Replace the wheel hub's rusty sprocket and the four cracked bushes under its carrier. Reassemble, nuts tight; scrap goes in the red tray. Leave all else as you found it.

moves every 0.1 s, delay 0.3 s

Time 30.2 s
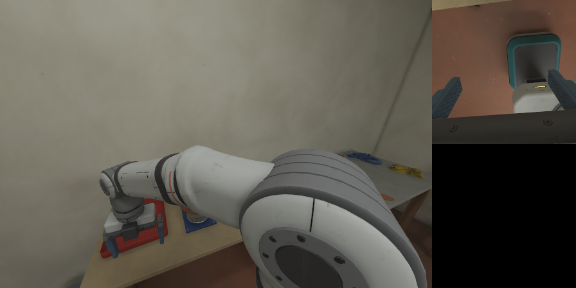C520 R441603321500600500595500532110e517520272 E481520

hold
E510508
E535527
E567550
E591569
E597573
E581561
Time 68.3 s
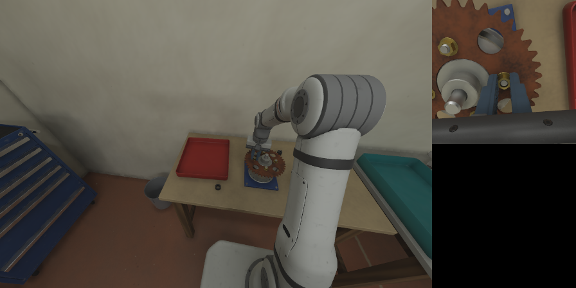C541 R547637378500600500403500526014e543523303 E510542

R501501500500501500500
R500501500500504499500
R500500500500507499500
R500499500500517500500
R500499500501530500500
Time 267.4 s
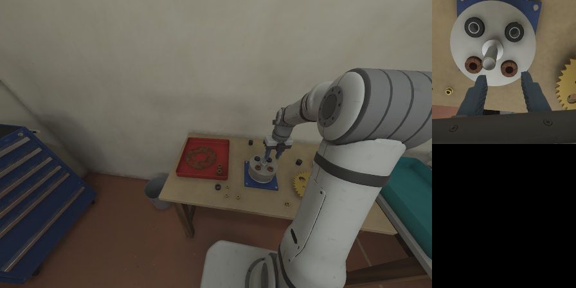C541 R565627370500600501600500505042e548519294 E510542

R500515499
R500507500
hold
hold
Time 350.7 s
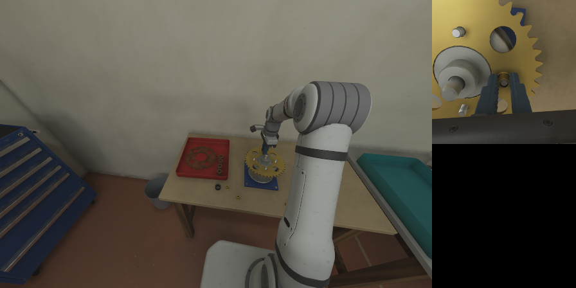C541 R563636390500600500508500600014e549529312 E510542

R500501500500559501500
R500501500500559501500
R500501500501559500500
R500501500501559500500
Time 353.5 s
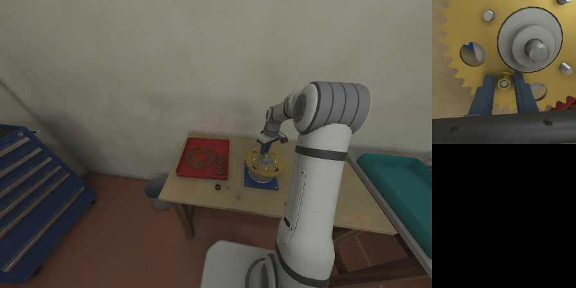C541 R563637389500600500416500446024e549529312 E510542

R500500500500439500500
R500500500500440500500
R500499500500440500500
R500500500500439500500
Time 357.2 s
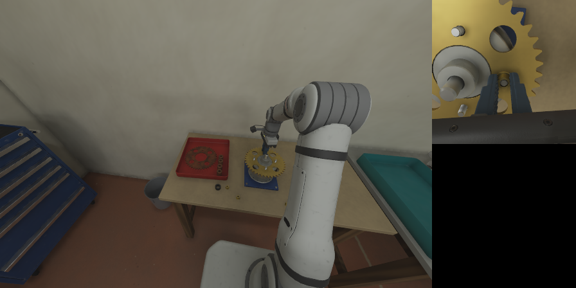C541 R563637390500600500508500600014e549529312 E510542

R500501500501561500500
R500501500500560500500
R500501500500560501500
R500501500501561501500
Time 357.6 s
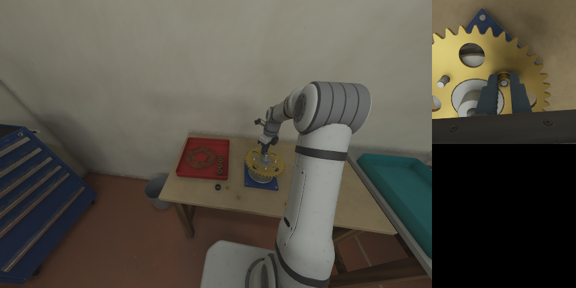C541 R563637390500600500583500555014e549529312 E510542

R500500500500561500500
R500500500500561500500
R500500500501561500500
R500500500500560500500
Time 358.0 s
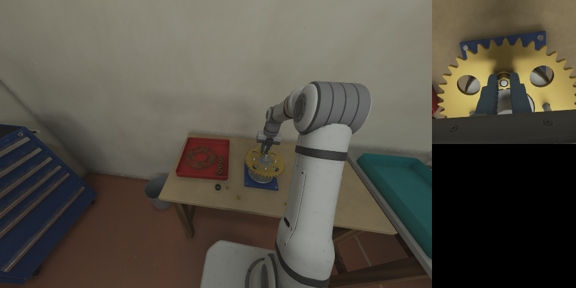C541 R563637390500600500595500470014e549529312 E510542

R500500500500560500500
R500500500501561500500
R500500500501561500500
R500500500501561500500
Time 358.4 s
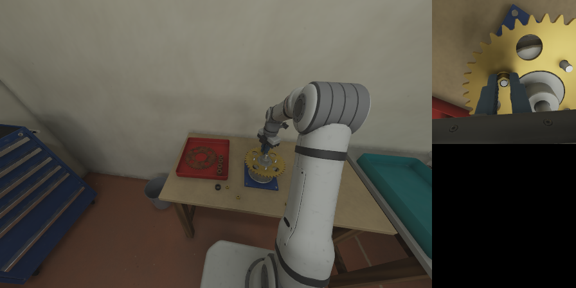C541 R563637390500600499536499407014e549529312 E510542

R500500500501561500500
R500500500501560500500
R500500500501556500500
R500500500501536500500
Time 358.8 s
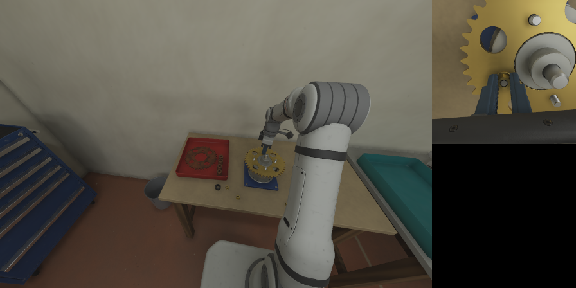C541 R563637390500600500449500414014e549529312 E510542

R500500500500514500500
hold
hold
R500500500500499500510
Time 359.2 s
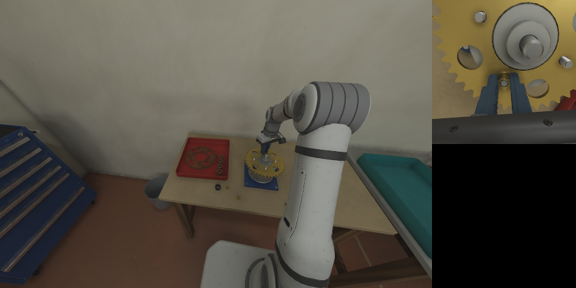C541 R563637390500600500408500460014e549529312 E510542

hold
R500500500500497500500
R500500500500493500500
R500500499500482500500
R500499499500470500500
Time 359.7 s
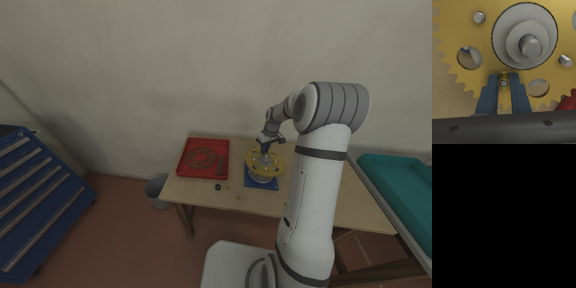C541 R563637390500600500407500462016e549529312 E510542

R500499500500456500500
R500499500500445500500
R500500500500440500500
R500500500500440500500
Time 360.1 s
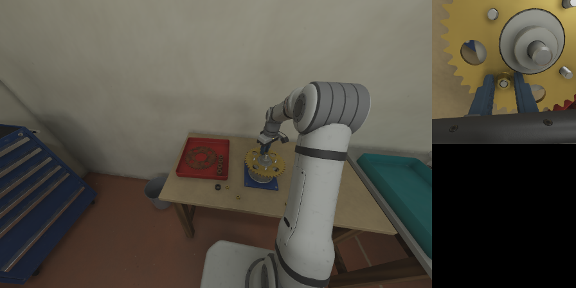C541 R563637390500600500420500440024e549529312 E510542

R500500500500440500500
R500500500500439500500
R500499500500439500500
R500499500500440499500
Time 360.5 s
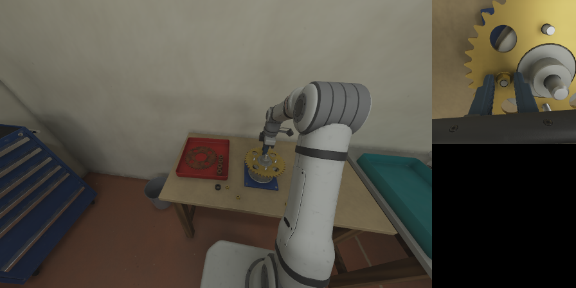C541 R563637390500600500481500402024e549529312 E510542

R500500500500440499500
R500500499499439500500
R500500499499439500500
R500500500500439500500
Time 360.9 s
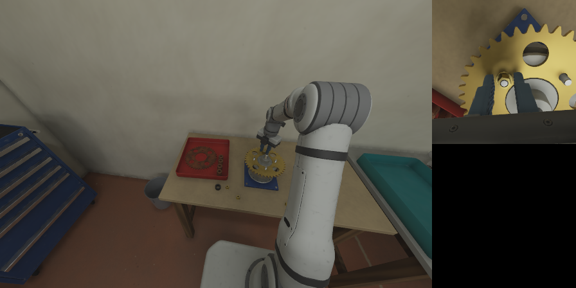C541 R563637390500600500565500424024e549529312 E510542

R500500500500439500500
R500500500500440500500
R500500500500440500500
R500499500500439499500
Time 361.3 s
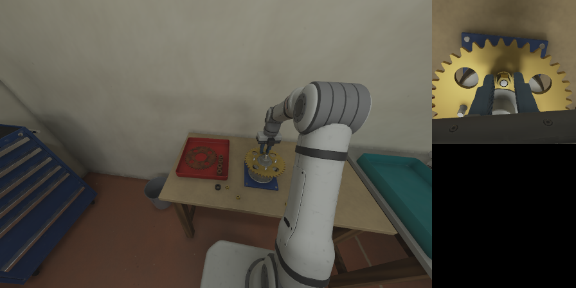C541 R563637389500600500600500503024e549529312 E510542

R500499500500439499500
R500500500500440500500
R500500500500440500500
R500500500500439500500
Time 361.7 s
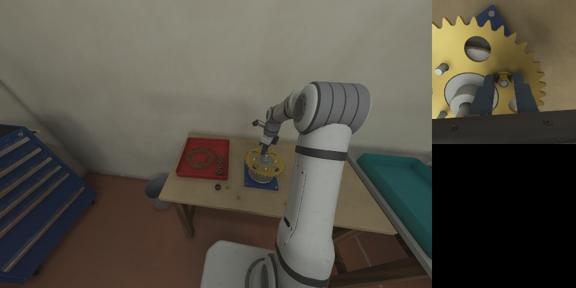C541 R563637390500600500560500580024e549529312 E510542

R500500500500439500500
R500500500500444500500
R500499500500464500500
R500499499
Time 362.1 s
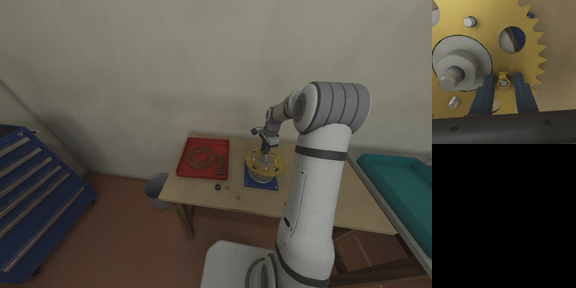C541 R563637390500600500464500593024e549529312 E510542

hold
hold
R500500500500500500476
R500500500500501500500
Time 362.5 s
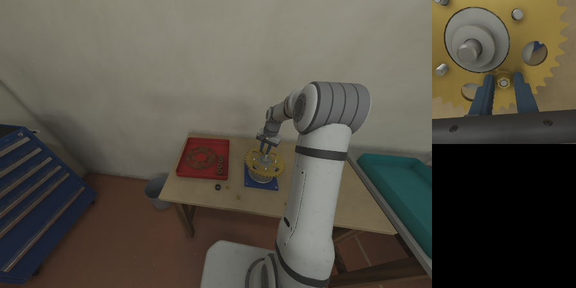C541 R563637390500600500421500561024e549529312 E510542

R500500500500503500500
R500500500500507500500
R500500500500518500500
R500501500500530500500
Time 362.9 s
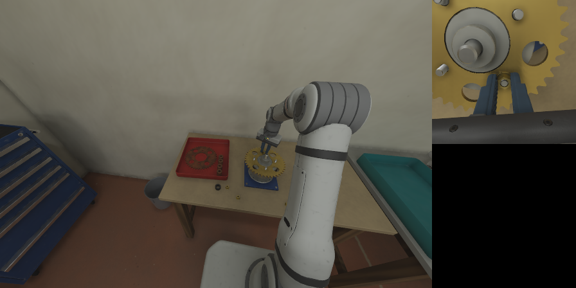C541 R563637390500600500422500562015e549529312 E510542

R500501500500544500500
R500501500500555500500
R500501500500559500500
R500501500501560500500
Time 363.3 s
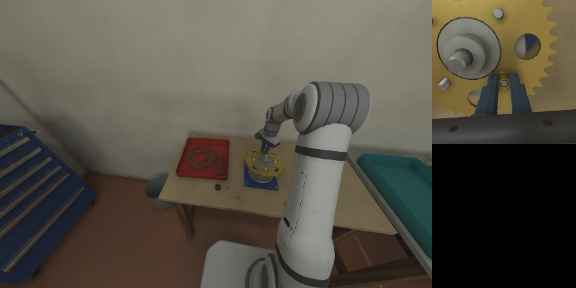C541 R563637390500600500440500580014e549529312 E510542

R500501500501561500500
R500501500500561500500
R500501500500561500500
R500501500500561500500
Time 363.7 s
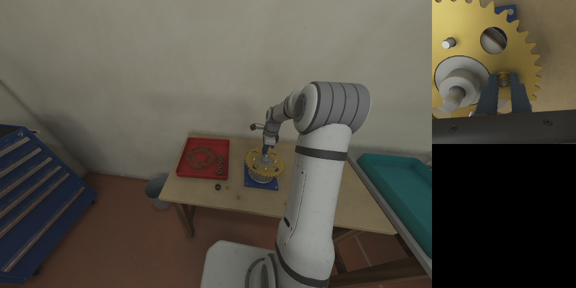C541 R563637390500600500519500598014e549529312 E510542

R500501500500560501500
R500501500501560500500
R500501500501561500500
R500501500500561501500
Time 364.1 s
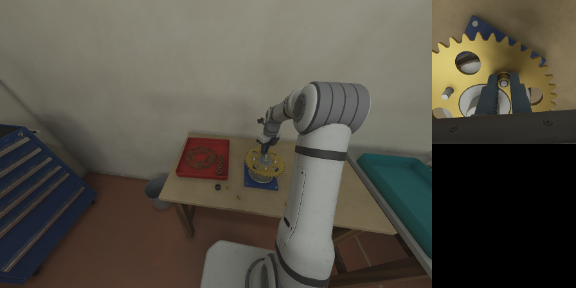C541 R563637390500600500593500536014e549529312 E510542

R500501500500561501500
R500501500501561500500
R500501500501560500500
R500501500500560500500
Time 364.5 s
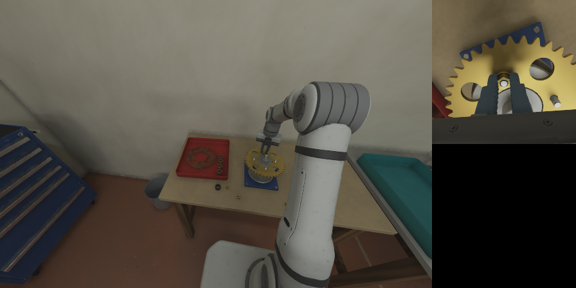C541 R563637390500600500591500459014e549529312 E510542

R500501500500561501500
R500501500501561500500
R500501500501561500500
R500501500500561500500
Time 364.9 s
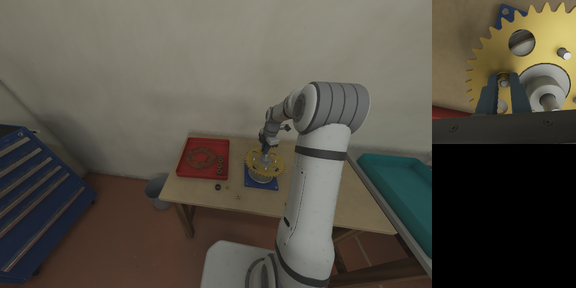C541 R563637390500600500515499401014e549529312 E510542

R500501500500560500500
R500501500501556500500
R500501500501536500500
R500501500500514500500
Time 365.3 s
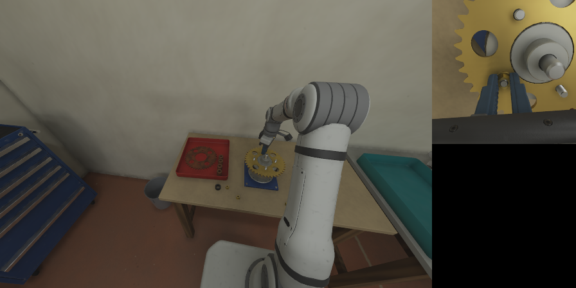C541 R563637390500600499431500427014e549529312 E510542

hold
hold
R500501500500499500510
R500501500500498500500
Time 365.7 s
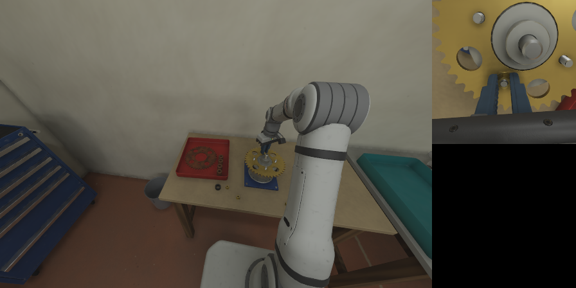C541 R563637390500600499407500463014e549529312 E510542

R500500500500496500500
R500500500500493500500
R500499500500482500500
R500499500500470500500
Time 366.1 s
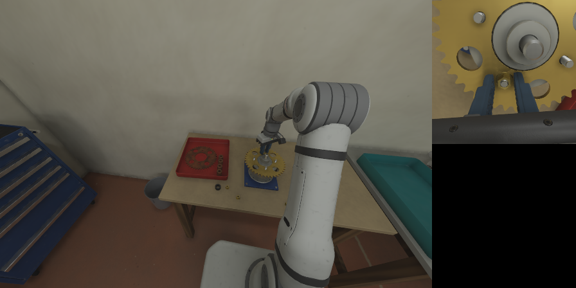C541 R563637390500600499408500461024e549529312 E510542

R500499500500456500500
R500499500500445500500
R500500500500441500500
R500500499500440500500
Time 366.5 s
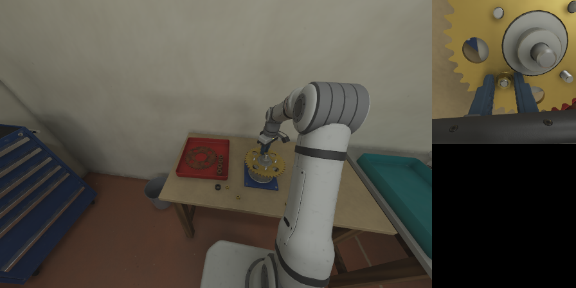C541 R563637390500600500426500433024e549529312 E510542

R500500499500439500500
R500499500500439500500
R500500500500440500500
R500500500500440500500
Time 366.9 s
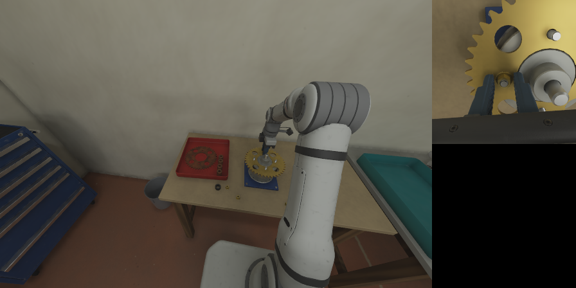C541 R563637390500600500503500400024e549529312 E510542

R500500500500439499500
R500499500500439499500
R500499500499439500500
R500500500499440500500
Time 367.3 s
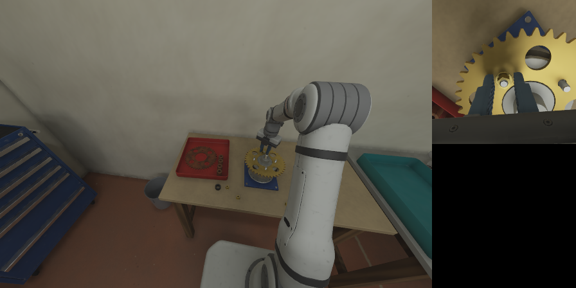C541 R563637390500600500573500431024e549529312 E510542

R500501500500440500500
R500500500500439500500
R500499499500439500500
R500500500500439500500
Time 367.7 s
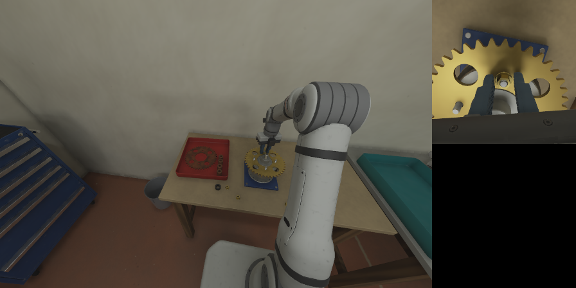C541 R563637390500600500599500514024e549529312 E510542

R500500500500439499500
R500500500500440499500
R500499500500440500500
R500499500500439500500
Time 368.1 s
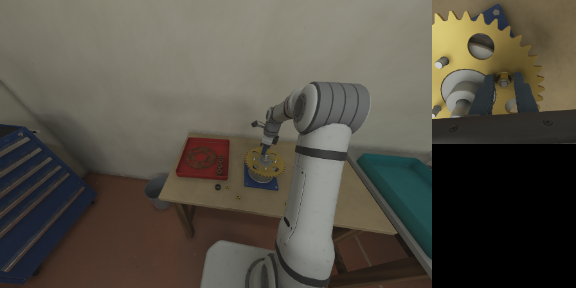C541 R563637390500600500540500591024e550529312 E510542

R500500500500439500500
R500500499500444500500
R500500499500465500500
R500500500500487500500
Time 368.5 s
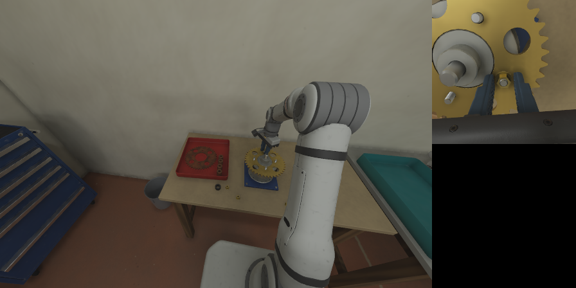C541 R563637390500600500454500589024e549529312 E510542

hold
R500500500500500500500
R500499500500500500476
hold
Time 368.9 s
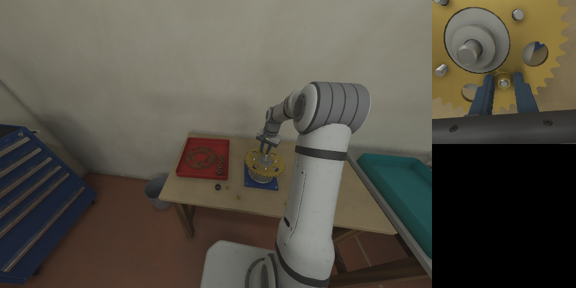C541 R563637390500600500421500562024e549529312 E510542

R500500500500501500500
R500500500500503500500
R500500500500507500500
R500501500500518500500
R500501500500530500500
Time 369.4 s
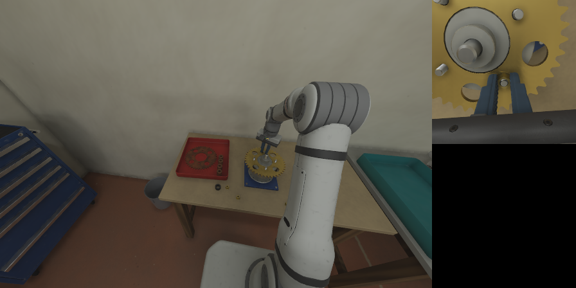C541 R563637390500600500421500562014e549529312 E510542

R500501500500544500500
R500501500501555500500
R500501500501560500500
R500501500500561500500
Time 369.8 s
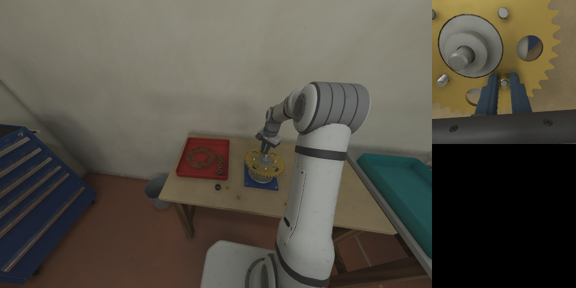C541 R563637390500600500440500580014e549529312 E510542

R500501500500560501500
R500501500500560501500
R500501500500561500500
R500501500500561500500
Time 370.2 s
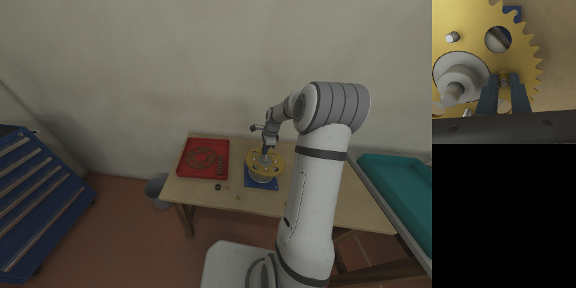C541 R563637390500600500520500598014e549529312 E510542

R500501500500561500500
R500501500501561500500
R500501500501560500500
R500501500500560500500
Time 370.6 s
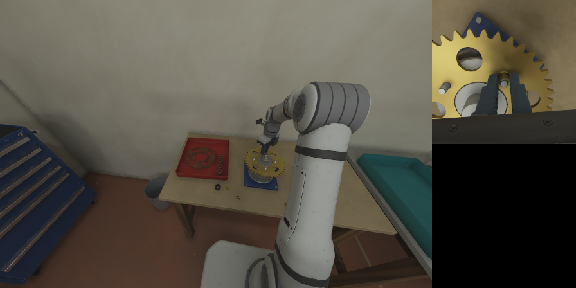C541 R563637390500600500583500556014e549529312 E510542

R500501500500561501500
R500501500500561501500
R500501500500561500500
R500501500500561500500
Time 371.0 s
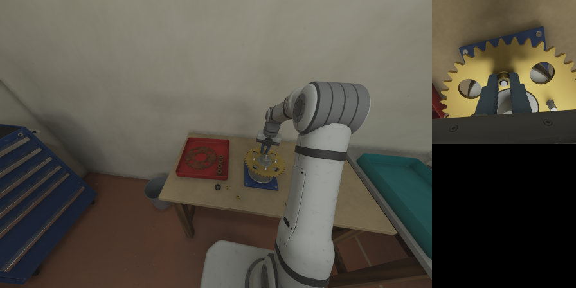C541 R563637390500600500591500460014e549529312 E510542

R500501500501561500500
R500501500501560500500
R500501500500560500500
R500501500500561500500
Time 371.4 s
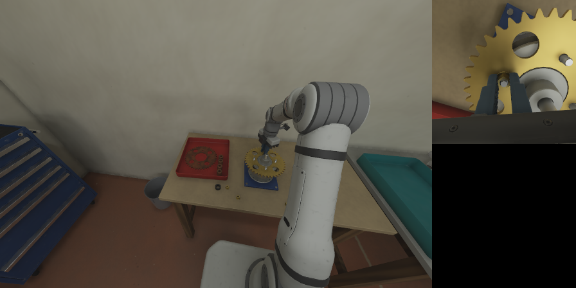C541 R563637390500600500525500403014e549529312 E510542

R500501500501561500500
R500501500501557500500
R500501500500536500500
R500501500500513500500
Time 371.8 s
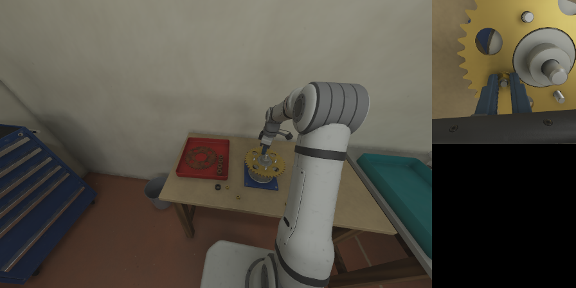C541 R563637390500600500450500414014e549529313 E510542

hold
hold
R500501500500499500510
hold
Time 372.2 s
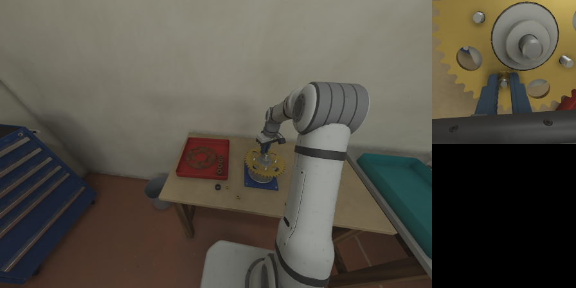C541 R563637390500600500407500463014e549529313 E510542

R500501500500496500500
R500501500500492500500
R500499499500482500500
R500499499500470500500
R500499500500456500500
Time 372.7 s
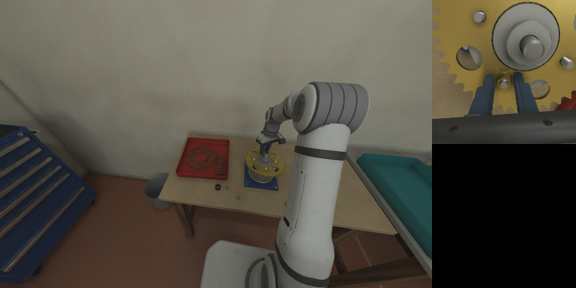C541 R563638390500600500409500459024e549529313 E510542

R500499500500446500500
R500499500500441500500
R500500500500439500500
R500500500500439500500
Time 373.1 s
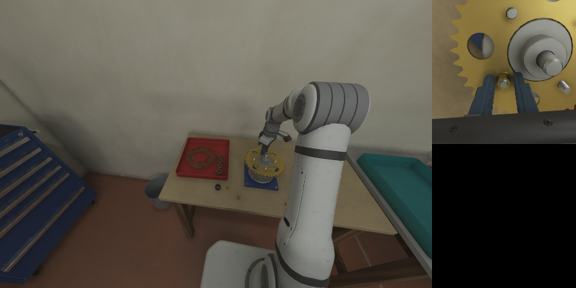C541 R563638390500600500441500420024e549529312 E510542

R500500500500439500500
R500500500500439500500
R500500500500440500500
R500500500500440499500
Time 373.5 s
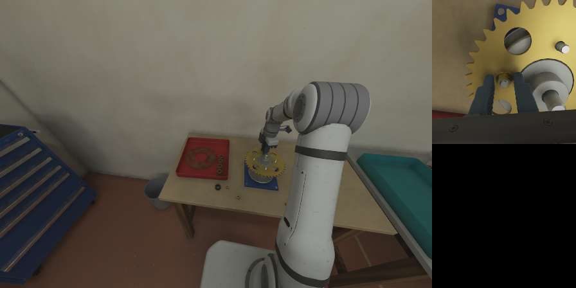C541 R563638390500600500526500403024e549529312 E510542

R500499500500439499500
R500499500499439500500
R500500500499440500500
R500500500500440500500
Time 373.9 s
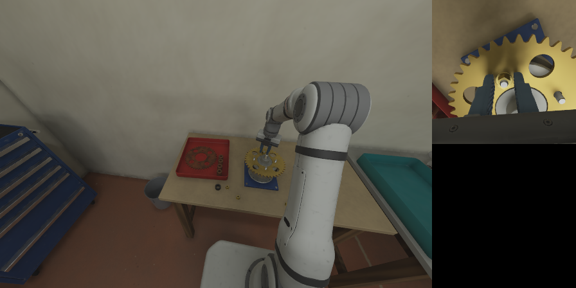C541 R563638390500600501591500459024e549529312 E510542

R500500499500439500500
R500500499500439499500
R500500500500439499500
R500499500500439500500
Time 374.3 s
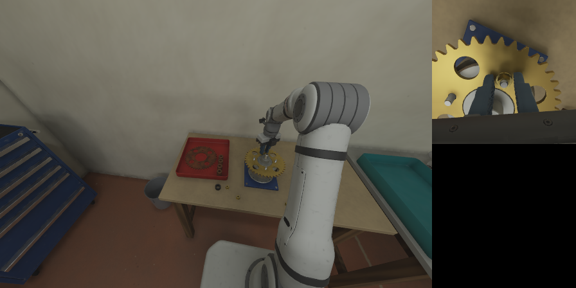C541 R563637390500600500589500546024e549529312 E510542

R500500500500440500500
R500500500500440500500
R500500500500439500500
R500500500500439500500
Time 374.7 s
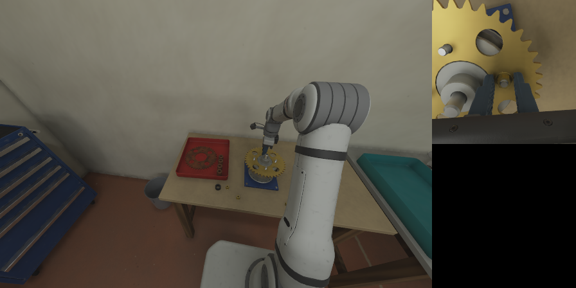C541 R563637390500600500519500598024e549529312 E510542

R500500500500444500500
R500499500500464500500
hold
hold
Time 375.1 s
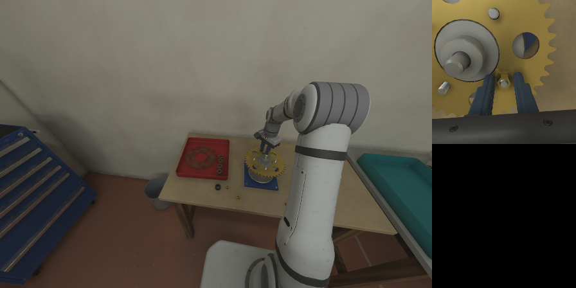C541 R563638390500600500444500583024e549529312 E510542

hold
R500500500500500500476
R500500499500501500500
R500500499500503500500
R500500500500507500500
